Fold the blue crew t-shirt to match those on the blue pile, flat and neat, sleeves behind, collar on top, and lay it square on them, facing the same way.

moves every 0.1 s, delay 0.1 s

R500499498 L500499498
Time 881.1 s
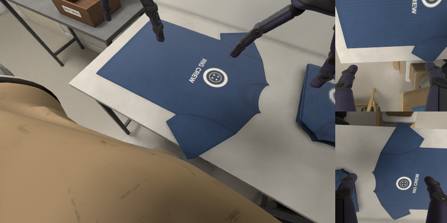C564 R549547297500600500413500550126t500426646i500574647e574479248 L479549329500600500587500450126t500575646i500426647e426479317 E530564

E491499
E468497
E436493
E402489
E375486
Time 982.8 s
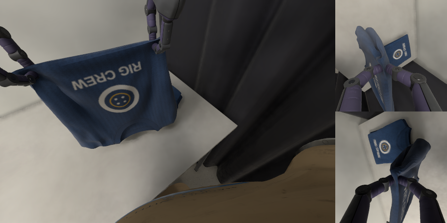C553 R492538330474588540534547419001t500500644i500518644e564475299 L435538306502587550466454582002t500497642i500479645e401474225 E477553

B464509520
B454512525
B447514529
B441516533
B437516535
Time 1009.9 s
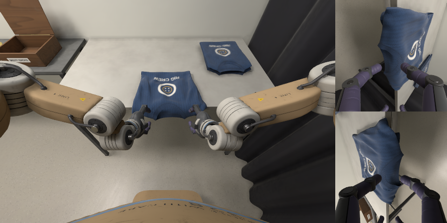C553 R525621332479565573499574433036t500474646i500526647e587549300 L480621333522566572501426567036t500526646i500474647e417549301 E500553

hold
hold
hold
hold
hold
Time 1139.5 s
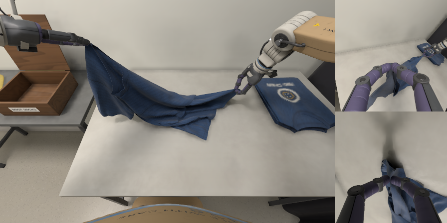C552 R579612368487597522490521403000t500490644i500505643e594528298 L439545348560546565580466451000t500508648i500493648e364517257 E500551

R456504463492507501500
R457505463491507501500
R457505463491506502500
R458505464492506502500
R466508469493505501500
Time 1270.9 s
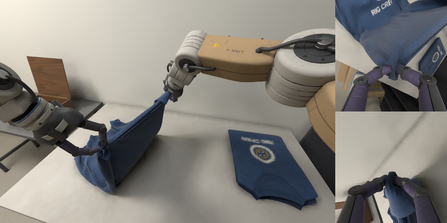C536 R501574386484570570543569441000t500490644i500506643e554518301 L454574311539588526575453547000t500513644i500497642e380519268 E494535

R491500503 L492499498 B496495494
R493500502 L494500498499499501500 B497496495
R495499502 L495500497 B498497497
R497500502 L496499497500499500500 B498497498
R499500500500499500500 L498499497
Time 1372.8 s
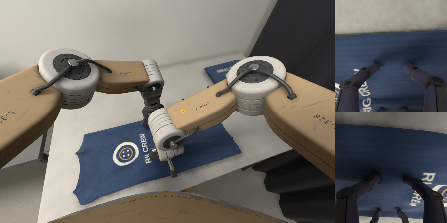C555 R496644297493597523405500470045t500469646i500530646e543548298 L486644331502600493595500530045t500531646i500470646e452546300 E500554

R501506499 L499506499
R501506499 L500505499
L500503498
Ri500500501 L500502498
Li500500501
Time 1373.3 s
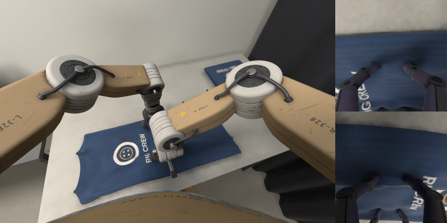C555 R496647298493597523405500470045t500469646i500530646e543550298 L486646331502600493595500530044t500531646i500470646e453548300 E500554

hold
Ri500501501 Lt500501501
Rt500505500i500496501 Lt500496501i500504501
hold
Ri500495500 Lt500495500
R501502499t500501500i500499500 Li500505500
Rt500512497i500481495 Lt500493498i500509498
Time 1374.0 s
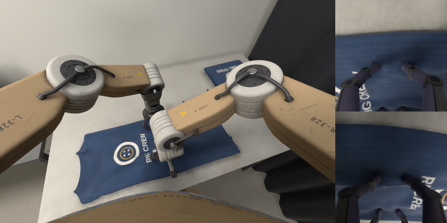C555 R496647298493597523405500470039t500473646i500528646e543550298 L486646332502600493595500530039t500527646i500472646e453548300 E500554

Rt500524491i500465486 Lt500482494i500526492
Rt500530486i500457478 Lt500473488i500537482
Rt500519492i500474488 Lt500480492i500528488
Rt500510498i500488497 Lt500491498i500512497
Rt500509498i500489497 Li500511497
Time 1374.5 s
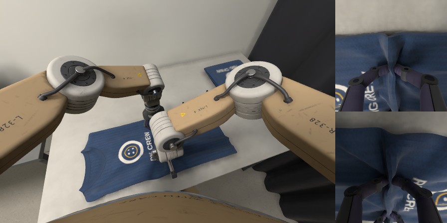C555 R496647297493597523405500470000t500489641i500506640e543551297 L486647331502600493595500530004t500512641i500491640e453549299 E500554

Rt500511497i500487495 Lt500483493i500522489
Rt500508498i500491497 Lt500485494i500520490
Rt500505499i500495499 Lt500489496i500515494
Rt500503500i500498500 Lt500492498i500510497
Rt500501500i500500501 Lt500495499i500506498
Rt500501500i500501501 Lt500497500i500504500
Rt500500501i500502502 Lt500499500i500502500
Rt500499501i500503502 Li500501501
Rt500503499i500497499 Lt500495499i500507498
Rt500513494i500482491 Lt500486494i500521490
Rt500523487i500469480 Lt500476487i500534479
Rt500526484i500465475 Lt500473484i500537475
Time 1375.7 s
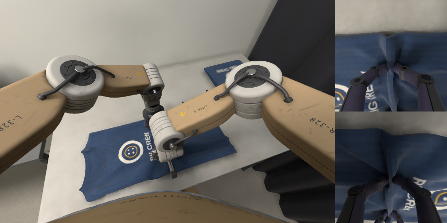C555 R496647297493597523405500470000t500490644i500507643e543550298 L486647331502600494595500530003t500510644i500490644e453548300 E500554

Ri500465476
Ri500466476
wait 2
R500497499 L499498497
R500494499 L499495497
R500491499 L500492497
R500489499 L500489498
R500489499 L499488498
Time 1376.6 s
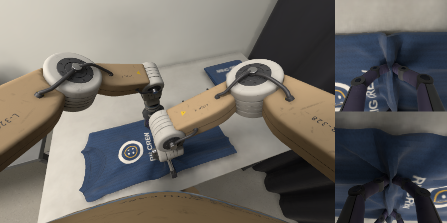C555 R496645297493597523405500470000t500491644i500507643e543549298 L486645331502600493595500530002t500509644i500491644e452547300 E500554

R500488499 L499487498
R501485499 L499484498
R501481499 L500481499
R500479499 L500479498500501499500
R500478499 L499477498
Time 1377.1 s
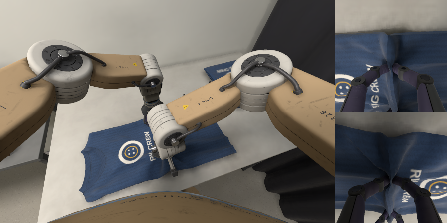C555 R496638297493597523405500470000t500491644i500507643e543545299 L486638331502600494595500530002t500509644i500491644e450542301 E500554

R500478498e498477501 L499477498499500499500
R501478498 L499478499499499499500
R501480499 L500479499500500499500
R500480499 L500480499500500499500
R500481499e498476498 L500481498
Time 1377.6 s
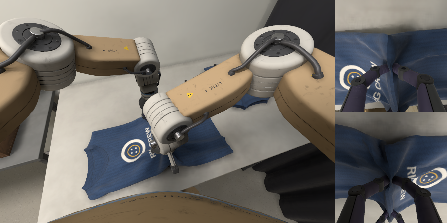C555 R496627297493597523405500470000t500491644i500507643e543535299 L486627331504600494596498529002t500509644i500491644e445534303 E500554

R501483499 L500482498
R501484498 L500484498500500499500
R500486499 L500486499
R500492499
L500496499
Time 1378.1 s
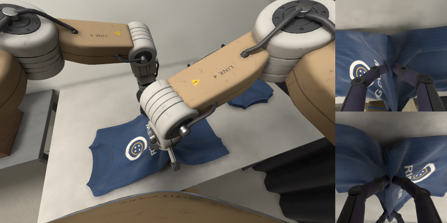C555 R496619297493597523405500470000t500491644i500507643e543526299 L486619331506600494595496530002t500509644i500491644e442528303 E500554

hold
hold
L500499498
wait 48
R502502499500501499500 L502502499501500499500
R503506500 L503506499501500498500
R504510501501500498500 L504509499501500497500
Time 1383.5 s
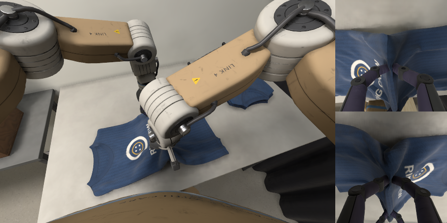C555 R496618297493597523404500470000t500491644i500507643e543526299 L486618331506600494595496530002t500509644i500491644e442528303 E500554

R505511501501500498500 L505511500502500496500
R506512500501501498500 L505513500503499496500
R506513501501501498500e501516502 L505513500503499496500
R506514501501501497500e501520501 L506514499503500496500
R507514501501501497500 L506514500503500496500
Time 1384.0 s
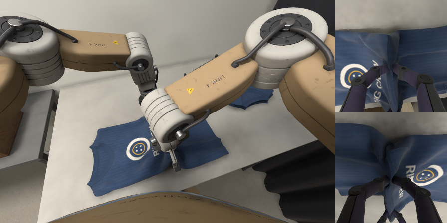C555 R499625298497597524404504472000t500491644i500507643e542531299 L489625332513599497595489530001t500509644i500491644e440533304 E500554

R508513501502500498500 L507513500502500495500
R508511501502500498500 L508511501502499495500
R509510501501501497500 L509509502503499495500
R509509501e502512500 L509509501503500496500
R509509501501501498500e504512501 L508508500502500496500
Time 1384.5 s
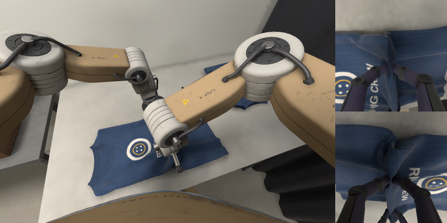C555 R503633299503597526404510473000t500491644i500507643e542538299 L493633333521598501593480530001t500509644i500491644e438540304 E500554

R508508501501501498500 L507508501502500496500
R507507501501500498500 L506507501502500496500
R505506501 L505506500502500497500
R504503500500500499500 L503503499i500536475
hold
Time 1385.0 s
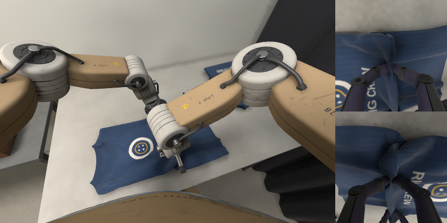C555 R507637300506596527404513474000t500491644i500507643e543542299 L496637334527596504592473529001t500509644i500491644e437544304 E500554

hold
R500498499
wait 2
L501499499
hold
L501498499
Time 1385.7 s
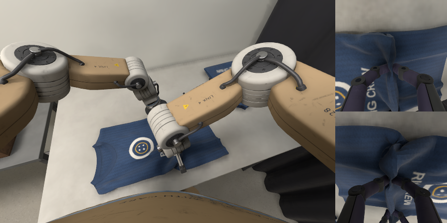C555 R507638301506596527404513474000t500491644i500507643e543542299 L497638334527596505592472529001t500509644i500491644e437544304 E500554

hold
hold
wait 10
R501498499t500521488i500471481 Lt500478487i500531480
R501497499t500506496i500489494 L500497499t500493495i500513493
R500496499t500490501i500510502 L500496499t500510501i500492501
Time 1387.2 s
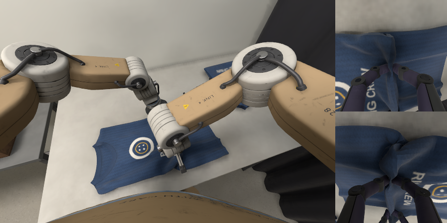C555 R507638301506596527404513474000t500491644i500507643e543542299 L497638334527596505592472529001t500509644i500491644e437544304 E500554

R500496499t500485502i500517503 L501495498t500515502i500485503
R500496499t500484503i500520504 L501495498t500515502i500483503
R501496499t500492501i500512502e499494500 L500496499t500508501i500489502
Ri500504501e499494500 Lt500502500i500496500
Rt500501500 Lt500499500
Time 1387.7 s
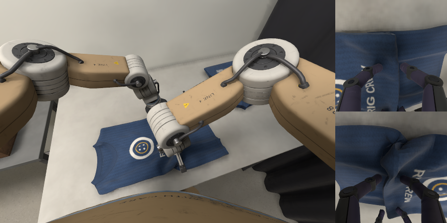C555 R507636301506596527404513474034t500474646i500525647e543541299 L497636334527596505592472529033t500526646i500476647e437543304 E500554

Ri500499500 Li500501500
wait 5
R500494499t500493500i500506500 L500494498t500506500i500493500
R500489499 L499489498
R501487499t500495500 L498486498t500505500i500495500
R501486499 L499486498
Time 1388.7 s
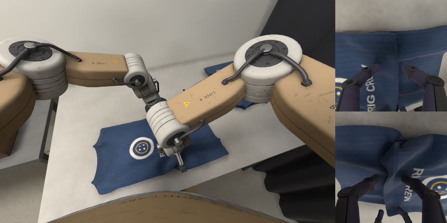C555 R507635300506596527404513474039t500472646i500527647e542539299 L497635334527596505592472529038t500528646i500473647e436542304 E500554

R500485499e499486500 L499485499
R501485499e499484500 L499484498
R502485500500499500500e502483500 L497484498
R504486502500497500500e505484501 L496485498
R510490504498492499500 L495487498499500502500
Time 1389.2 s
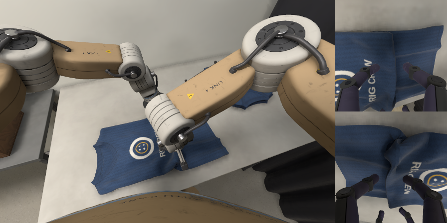C555 R507627301506596527405513474045t500469646i500530647e543531299 L496627334527596505592472529044t500531646i500470647e434537304 E500554

R515493507497488499500 L493487498498500503500
R518494509496485499500 L491488497498500503500
R518495510496484500500 L491488497498500503500
R517495509496484500500 L490488497499500504500
R518495510497484499500 L490487497499500504500
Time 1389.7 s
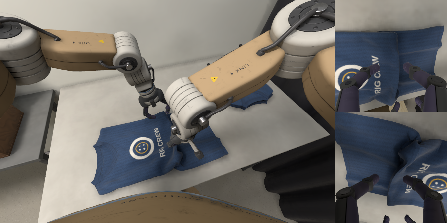C555 R513624304502597523411513455045t500469646i500530647e554526302 L492622333524597503592476530044t500531646i500470647e432532304 E500554

R519495510497484499500 L490488496498500504500
R519494510496483499500e533499502 L489488497498501503500
R519494511496483499500e533499501 L489487497498501503500
R518495511496483499500e527497499 L490488497498500504500
R516499510497482498500 L492491497
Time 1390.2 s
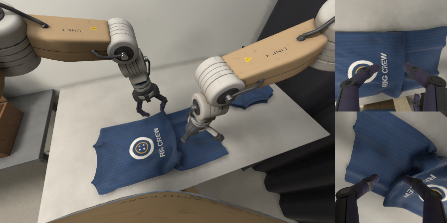C555 R524621311497599516431509428045t500469646i500530647e571524303 L486615332518598500594483530044t500531646i500470647e430527304 E500554

R514504509498482498500 L493496497499500502500
R513505509498483498500 L494497498
R513506510498483498500 L495497498500500501500
R512506510498483498500 L495497498500500501500
R512505509499483498500 L495497498
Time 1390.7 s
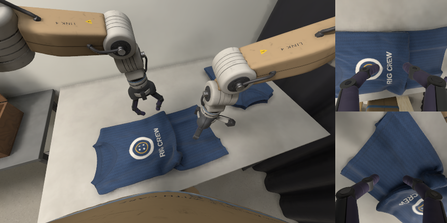C555 R531623316496599510458507409045t500469646i500530647e579524303 L482612331514599499594487530044t500531646i500470647e430524304 E500554

R512505508499483498500 L495498498500500501500
R511505508499484498500 L496498498
R511505508498485498500 L496497498499500501500
R510505508498485499500 L495497498499500501500
R510504507499486499500 L495497498
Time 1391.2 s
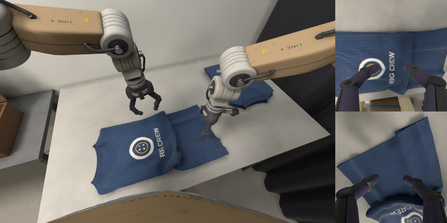C555 R538627321497600505487505401045t500469646i500530647e581525303 L480612331513599498595488530044t500531646i500470647e429523304 E500554

R510504507499486498500 L496497498500500501500
R509504507499487498500 L496497498
R508504506499488499500 L496498498500500501500
R508503505499488499500 L497498498
R508503505499489499500 L497498498
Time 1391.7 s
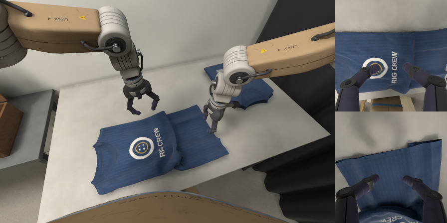C555 R543630325498600502513502401045t500469646i500530647e582526303 L478611331511599498595490530044t500531646i500470647e428523303 E500554

R507502505499490499500 L497498498
R506502504499491499500e498505501 L497498498500500501500
R504501502500494499500e499505501
Re500503501
hold
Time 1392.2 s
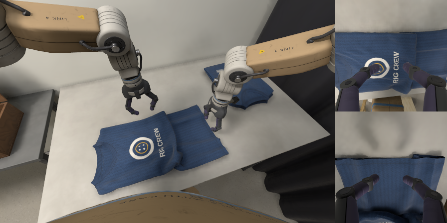C555 R546632328499600499529500404045t500469646i500530647e582527303 L477611331510599498595491530044t500531646i500470647e427522303 E500554

hold
hold
L499498499
R499498499
L498498499
R499498498
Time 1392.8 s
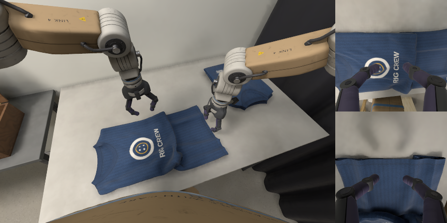C555 R546633328500600500530500404045t500469646i500530647e581529303 L476612331510599498595491530044t500531646i500470647e427523303 E500554

hold
hold
hold
R499504500t500503500i500495499
R499509500t500514496i500480494
R499512500t500505499i500492498
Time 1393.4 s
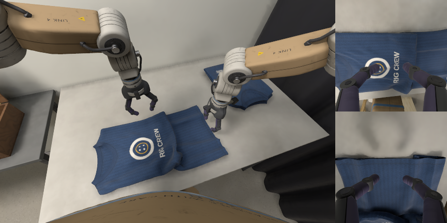C555 R546634328500600500530500404043t500470646i500530647e581529303 L476612331510599498595491530044t500531646i500470647e427523303 E500554

R499512500t500515496i500479494
R499512500t500495502i500508503
R499511500t500494502
R498511500e496516501
R498511500e498518500
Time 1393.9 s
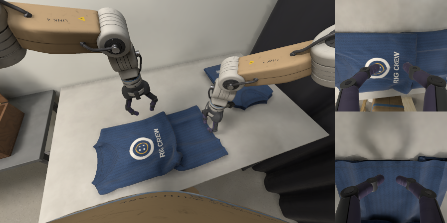C555 R546641329500600500530500404027t500476645i500520645e579535304 L476612331510599498595491530044t500531646i500470647e427523303 E500554

R500510499e497512500
R500507499e497509500
R500505499e497507500
R500505498
R500505499
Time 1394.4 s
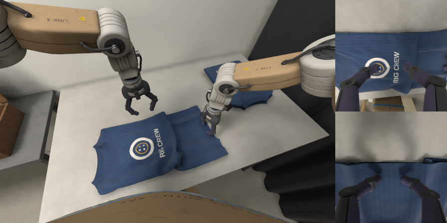C555 R545646329500600500530500404035t500474646i500525646e578540303 L476612331510599498595491530044t500531646i500470647e427523303 E500554

R500505499
hold
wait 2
Ri500501501
Rt500504501i500496501
Rt500504500
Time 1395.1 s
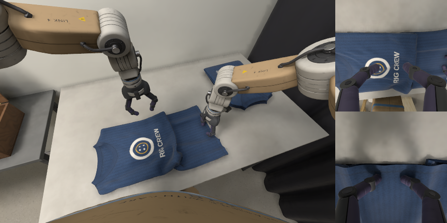C555 R545648330500600500530500404035t500474646i500526646e578542303 L476612331510599498595491530044t500531646i500470647e427523303 E500554

Rt500505500i500495500
Rt500505500i500495500
Rt500507498i500491497
Rt500518493i500474489
Rt500527487i500462479
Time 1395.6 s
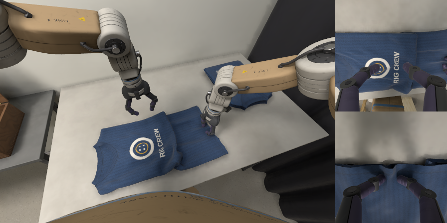C555 R545648330500600500530500404017t500483645i500516645e578542303 L476612331510599498595491530044t500531646i500470647e427523303 E500554

Rt500518492i500474487
Rt500511496i500485494
Rt500506499i500492498
Rt500504499i500495499
Rt500514494i500482491
Rt500524487i500469480
Rt500526485i500466477
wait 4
R502498499
R505496500
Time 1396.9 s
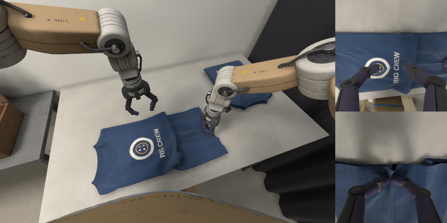C555 R545649329500600500530500404000t500490644i500507643e578542303 L476612331510599498595491530044t500531646i500470647e427523303 E500554

R508495501
R509494501
R510494501
R511495502
R513497503
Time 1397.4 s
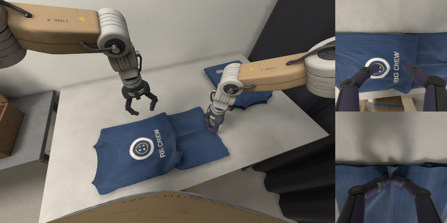C555 R550647330500600500530500404000t500490644i500507643e581540303 L476612331510599498595491530044t500531646i500470647e427523303 E500554

R514498503e509505498
R515498503e510507498
R517499503e508505499
R517499503e507499498
R516498503e506500499
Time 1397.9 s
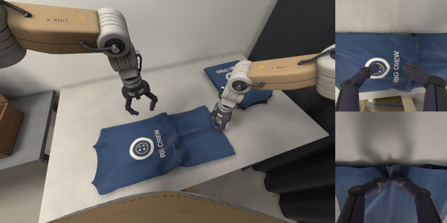C555 R558646333500600500530500404000t500490644i500507643e587541302 L476612331510599498595491530044t500531646i500470647e427523303 E500554

R516498504
R517498503
R517498503
R516498503
R515499503e505505498
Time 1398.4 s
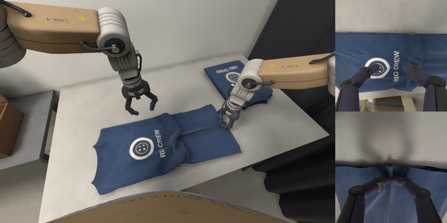C555 R567646335500600500530500404000t500490644i500507643e592540300 L476612331510599498595491530044t500531646i500470647e427523303 E500554

R515499503e506506497
R514498503e504504498
R513498502
R512498502
R511499502
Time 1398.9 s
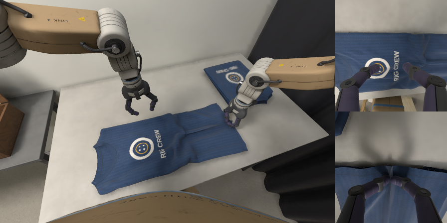C555 R575646337500600500530500404000t500490644i500507643e595542299 L476612331510599498595491530044t500531646i500470647e427523303 E500554

R510498502
R509498501
R505498500
hold
hold
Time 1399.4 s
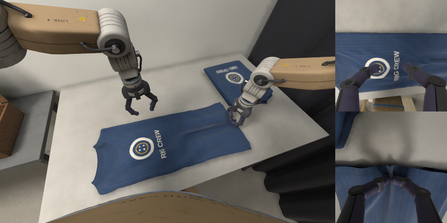C555 R579646338500600500530500404000t500491644i500507643e597542298 L476612331510599498595491530044t500531646i500470647e427523303 E500554

hold
hold
hold
hold
hold
hold
hold
hold
hold
hold
Ri500465476
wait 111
R500500499
R500502499
R499503498
R499503498
hold
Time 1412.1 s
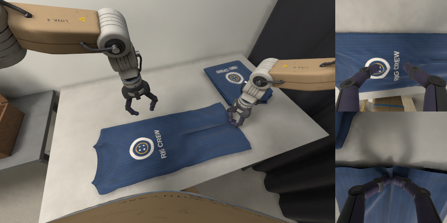C555 R579648338500600500530500404000t500491644i500507643e597543298 L476612331510599498595491530044t500531646i500470647e427523303 E500554

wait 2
Rt500522487i500469480
Rt500508495i500486492
Rt500490501i500509501
Rt500484502i500518503
Rt500482503i500521504
Rt500491502i500513503
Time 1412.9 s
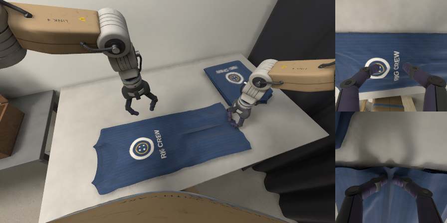C555 R579648338500600500530500404014t500483645i500513644e596543298 L476612331510599498595491530044t500531646i500470647e427523303 E500554

Rt500496501
hold
Ri500503500
hold
Ri500503501
Ri500503501
hold
Rt500499500
Rt500500499
Rt500500499
Rt500500501
Rt500500501i500499500
R500497499i500501500
R500493499t500498500i500502500
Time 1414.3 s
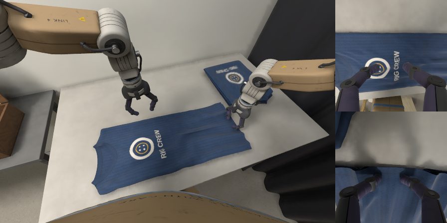C555 R579648338500600500530500404035t500474646i500525646e596543298 L476612331510599498595491530044t500531646i500470647e427523303 E500554

R499489498t500496500i500505500
R499486498t500495500i500505500
R499486498
R499485499
R499485498500501500500
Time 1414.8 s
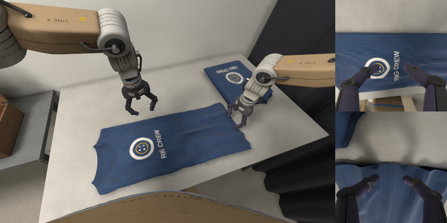C555 R579643338500600501530501405045t500469646i500530647e598540298 L476612331510599498595491530044t500531646i500470647e427523303 E500554

R497484497500502500500
R491486494500505500500 L500500498
R483488489501509501500 L502502499
R477490486501513501500 L502503499500500501500
R476490485501514501500 L502504498
